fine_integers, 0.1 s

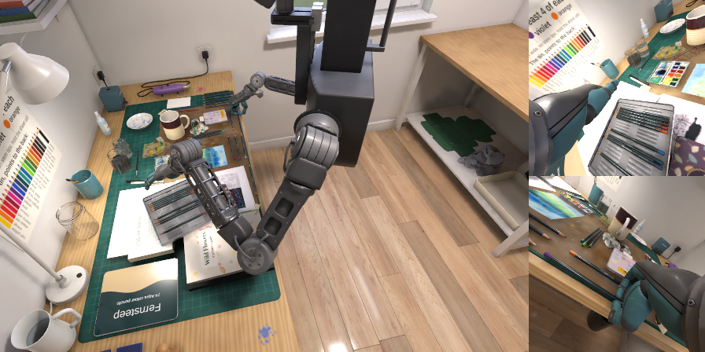R 480 -395 748, 12 5 -99, 91 39 13, 0, tips 18 33 107, 19 53 107, 6 43 74, -10 40 66. L 508 244 908, 0 0 -100, -100 0 0, 18, tips 55 -104 75, 24 -130 110, 4 -144 111, -15 -132 110. Base. Camera 23 804 1678, 18 -64 -75, -98 -22 -5
48036,-39524,74790,16896,25555,1735,38,1775,3255,10679,1916,5264,10694,617,4321,7393,-1011,4015,6601,50788,24372,90766,22209,-22207,-1,1850,5504,-10380,7508,2440,-13032,11029,445,-14428,11092,-1547,-13164,11000,0,0,0

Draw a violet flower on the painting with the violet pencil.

48167,-39389,74619,16980,25858,2064,0,1976,5061,9669,2192,3995,9787,616,4319,7107,-1011,4015,6311,50691,24265,90713,22162,-22257,-2,1843,5504,-10391,7508,2387,-13054,10986,444,-14424,11097,-1539,-13159,11005,1,1,1
